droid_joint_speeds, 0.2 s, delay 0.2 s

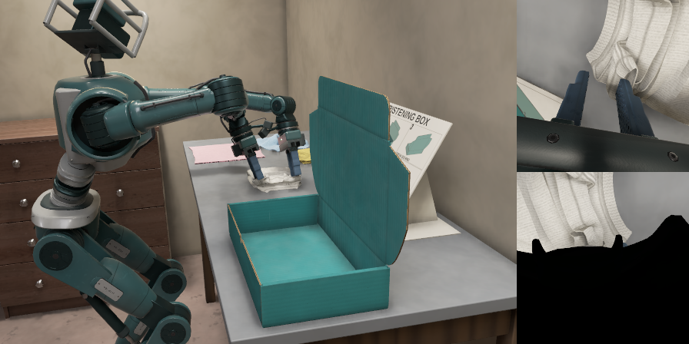R joints 102 15 -109 101 -99 86 -96, 460 -58 43, 28 -24 -93, 1 -97 26, 30. L joints 87 4 -91 56 99 -69 -129, 576 -66 44, 6 -36 -93, -1 93 -37, 31. Torso joints 270. Base. Camera 187 -1486 497, 18 94 -29, 98 -20 -4

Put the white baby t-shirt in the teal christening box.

[0.01, 0.05, -0.01, 0.03, -0.01, -0.01, -0.02, 0.73, -0.01, -0.06, 0.00, -0.07, 0.00, 0.00, -0.01, 0.72, 0.000, 0.000, 0.000, 0.00]
